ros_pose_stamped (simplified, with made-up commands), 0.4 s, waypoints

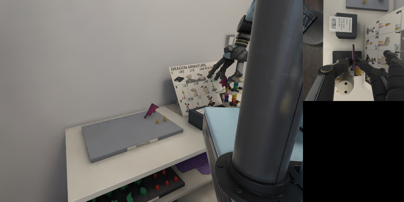R 685 54 202, -11 29 -95, 81 58 8, 0, tips 0 -12 175, 30 95 176, 0 8 178, -30 95 176. Camera -233 291 409, 93 17 -34, 17 -98 -4
pose: {position: {x: 0.6851, y: 0.0543, z: 0.2022}, orientation: {x: -0.447, y: -0.880, z: -0.104, w: 0.117}}
gripper: {position: 0.0000}
thumb: {thumb_x: 0.0000, thumb_y: -0.0125, thumb_z: 0.1750}
index: {index_x: 0.0303, index_y: 0.0952, index_z: 0.1764}
middle: {middle_x: 0.0000, middle_y: 0.0084, middle_z: 0.1776}
ring: {ring_x: -0.0303, ring_y: 0.0951, ring_z: 0.1761}

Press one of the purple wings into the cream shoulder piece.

pose: {position: {x: 0.6861, y: 0.0533, z: 0.1950}, orientation: {x: -0.447, y: -0.880, z: -0.104, w: 0.118}}
thumb: {thumb_x: 0.0000, thumb_y: 0.0005, thumb_z: 0.1690}
index: {index_x: 0.0303, index_y: 0.0951, index_z: 0.1764}
middle: {middle_x: 0.0000, middle_y: -0.0126, middle_z: 0.1676}
ring: {ring_x: -0.0303, ring_y: 0.0954, ring_z: 0.1760}
